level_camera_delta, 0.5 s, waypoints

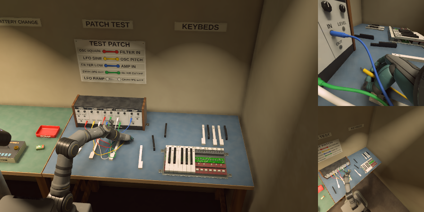R -201 1243 1387, 6 78 62, 97 10 -22, 7, tips 14 25 91, 15 54 92, 5 36 62. Base. Camera 1244, 0 58 81, 100 0 0

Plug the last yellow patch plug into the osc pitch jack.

R500501500500500500494t500504500i500495500m500500500 B500500500
